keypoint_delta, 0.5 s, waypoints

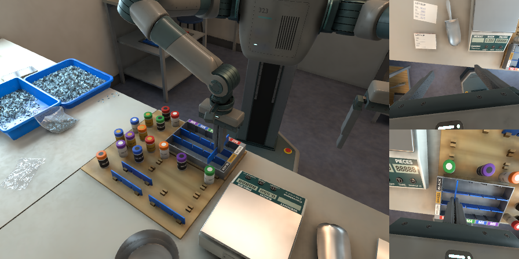R 79 626 610, 1 100 2, -82 0 58, 2. L 421 452 434, 0 100 0, -93 0 36, 128. Base. Camera 689, 0 67 75, 100 0 0

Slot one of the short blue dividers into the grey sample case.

R503514503492500497499500492 L500500500 B500500500
